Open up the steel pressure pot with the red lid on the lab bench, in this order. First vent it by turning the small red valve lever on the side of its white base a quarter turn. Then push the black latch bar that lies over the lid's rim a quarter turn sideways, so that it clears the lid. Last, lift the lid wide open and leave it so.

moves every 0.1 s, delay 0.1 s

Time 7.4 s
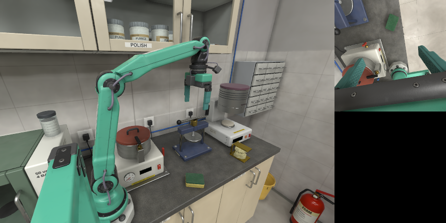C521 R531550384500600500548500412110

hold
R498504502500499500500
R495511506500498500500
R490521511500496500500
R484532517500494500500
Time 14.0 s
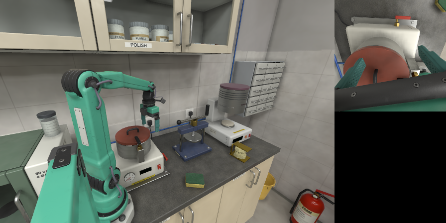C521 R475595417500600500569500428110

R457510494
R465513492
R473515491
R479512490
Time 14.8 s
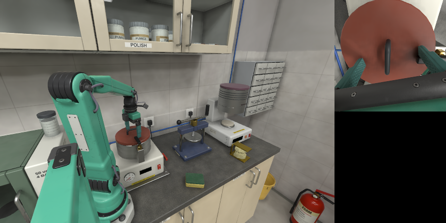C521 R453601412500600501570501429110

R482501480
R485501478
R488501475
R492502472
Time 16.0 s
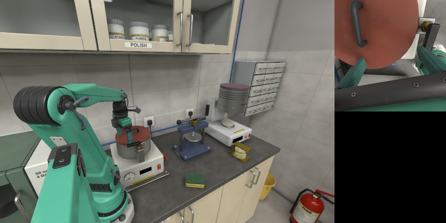C521 R447601396500600504568503427105

hold
hold
R502501498496501500460
R499500505496503500460
R494499516496506500460
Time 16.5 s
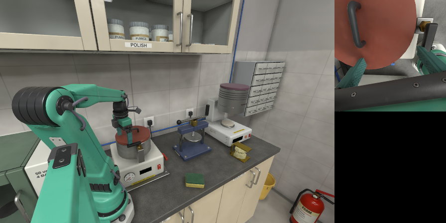C521 R447601396500600503567502426107

R491497526497508500460
R493497533499510500473
R500498533500512500500
R512499528500511500500
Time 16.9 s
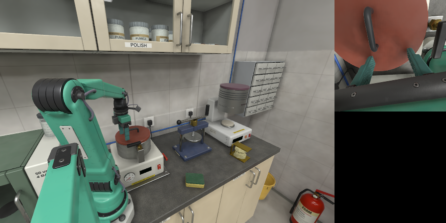C521 R444600403500600500560500420066

R521499523500510500500
R523500516500507500500
R519500511500505500500
R512500506
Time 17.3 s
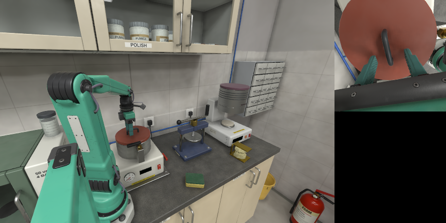C521 R450600412500600500550500413056

hold
hold
hold
R500500500501500500460
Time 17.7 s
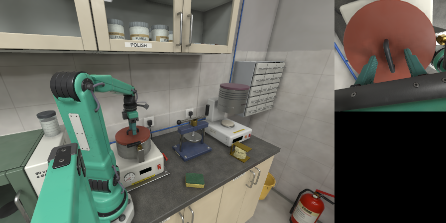C521 R453600413500600500548500412056

R500500500500500500460
R500500500500500500460
R500500500500500500460
R500500500500500500474
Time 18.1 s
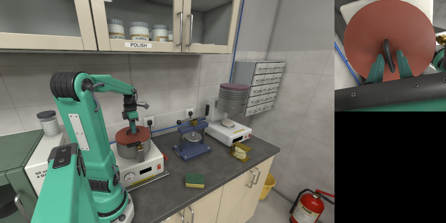C521 R453600413500600500548500412017

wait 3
R500499500
R499495502
R498489504
R496481508
R493474512
